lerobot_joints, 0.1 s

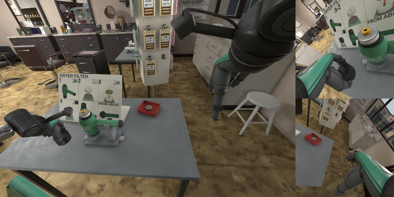R joints 121 34 -83 120 -100 95 -96, 424 -24 355, 0 0 -100, 100 0 0, 96, tips 15 -12 123, 21 106 124, 4 106 125, -13 107 122, -28 104 102. L joints 112 129 -116 134 40 -71 69, 293 527 113, -1 0 -100, -58 -81 1, 51, tips 15 -15 124, 24 -80 125, 6 -80 125, -10 -40 58, -21 -40 53. Torso joints 234. Base. Camera 144 34 541, 74 33 -59, 37 -93 -5
{"right_j1.pos": 120.9, "right_j2.pos": 34.5, "right_j3.pos": -83.2, "right_j4.pos": 119.9, "right_j5.pos": -100.4, "right_j6.pos": 94.7, "right_j7.pos": -95.7, "right_grip.pos": 100, "right_thumb_x.pos": 15.0, "right_thumb_y.pos": -12.0, "right_thumb_z.pos": 123.1, "right_index_x.pos": 21.1, "right_index_y.pos": 105.6, "right_index_z.pos": 124.2, "right_middle_x.pos": 4.0, "right_middle_y.pos": 106.3, "right_middle_z.pos": 125.3, "right_ring_x.pos": -12.5, "right_ring_y.pos": 106.7, "right_ring_z.pos": 121.6, "right_little_x.pos": -28.1, "right_little_y.pos": 104.4, "right_little_z.pos": 102.2, "left_j1.pos": 112.4, "left_j2.pos": 129.1, "left_j3.pos": -115.5, "left_j4.pos": 134.0, "left_j5.pos": 39.6, "left_j6.pos": -70.9, "left_j7.pos": 68.6, "left_grip.pos": 53, "left_thumb_x.pos": 15.3, "left_thumb_y.pos": -14.8, "left_thumb_z.pos": 124.5, "left_index_x.pos": 24.4, "left_index_y.pos": -80.5, "left_index_z.pos": 125.5, "left_middle_x.pos": 6.2, "left_middle_y.pos": -80.1, "left_middle_z.pos": 125.1, "left_ring_x.pos": -9.6, "left_ring_y.pos": -40.5, "left_ring_z.pos": 58.2, "left_little_x.pos": -21.3, "left_little_y.pos": -40.2, "left_little_z.pos": 52.8, "t1.pos": 234.2, "forward.pos": 0.0, "left.pos": 0.0, "turn_left.pos": 0.0}

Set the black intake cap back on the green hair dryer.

{"right_j1.pos": 121.0, "right_j2.pos": 34.5, "right_j3.pos": -83.2, "right_j4.pos": 120.0, "right_j5.pos": -100.4, "right_j6.pos": 94.7, "right_j7.pos": -95.7, "right_grip.pos": 100, "right_thumb_x.pos": 14.9, "right_thumb_y.pos": -12.0, "right_thumb_z.pos": 123.1, "right_index_x.pos": 21.1, "right_index_y.pos": 105.6, "right_index_z.pos": 124.3, "right_middle_x.pos": 3.9, "right_middle_y.pos": 106.3, "right_middle_z.pos": 125.3, "right_ring_x.pos": -12.6, "right_ring_y.pos": 106.7, "right_ring_z.pos": 121.6, "right_little_x.pos": -28.2, "right_little_y.pos": 104.3, "right_little_z.pos": 102.2, "left_j1.pos": 114.5, "left_j2.pos": 125.3, "left_j3.pos": -107.5, "left_j4.pos": 135.6, "left_j5.pos": 46.1, "left_j6.pos": -81.9, "left_j7.pos": 70.7, "left_grip.pos": 37, "left_thumb_x.pos": 17.2, "left_thumb_y.pos": -43.2, "left_thumb_z.pos": 117.6, "left_index_x.pos": 22.7, "left_index_y.pos": -64.8, "left_index_z.pos": 123.4, "left_middle_x.pos": 6.0, "left_middle_y.pos": -64.8, "left_middle_z.pos": 121.1, "left_ring_x.pos": -9.7, "left_ring_y.pos": -41.0, "left_ring_z.pos": 57.3, "left_little_x.pos": -21.1, "left_little_y.pos": -40.5, "left_little_z.pos": 52.3, "t1.pos": 234.7, "forward.pos": 0.1, "left.pos": -0.1, "turn_left.pos": 0.0}
